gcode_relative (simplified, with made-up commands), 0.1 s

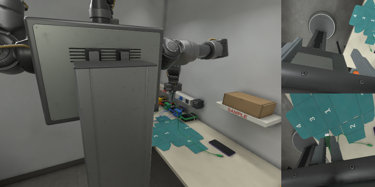R 304 -499 296, 0 0 -100, -22 -98 0, 11. L 261 -58 639, 0 0 -100, 0 -100 0, 110. Base. Camera -452 87 653, 86 -40 -32, -41 -91 3

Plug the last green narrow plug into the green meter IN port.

T1 G91 G1 X9.5 Y8.6 Z19.5 A-0.3 B0.1 C5.7 S0.0
